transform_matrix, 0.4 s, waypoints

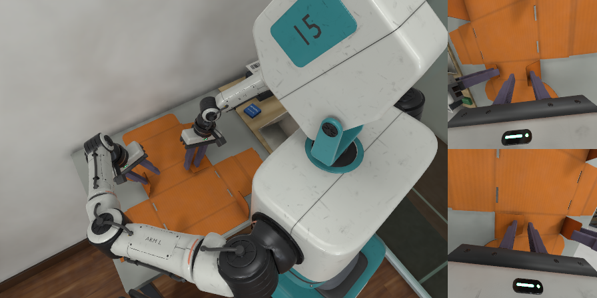R 526 15 768, 9 35 -93, 23 90 36, 30. L 562 160 824, -9 -36 -93, 23 90 -37, 42. Base. Camera -67 376 1847, 43 -37 -82, -70 -71 -4
right matrix: -0.968 0.233 0.092 0.526 0.251 0.902 0.352 0.015 -0.001 0.364 -0.932 0.768; gripper: 0.030
left matrix: -0.969 0.228 -0.092 0.562 0.246 0.901 -0.357 0.160 0.002 -0.369 -0.929 0.824; gripper: 0.042
base: 0.000 0.000 0.000

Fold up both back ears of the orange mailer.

right matrix: -0.968 0.231 0.093 0.526 0.249 0.899 0.361 0.016 -0.001 0.373 -0.928 0.759
left matrix: -0.970 0.227 -0.091 0.555 0.244 0.901 -0.359 0.134 0.000 -0.370 -0.929 0.786; gripper: 0.030
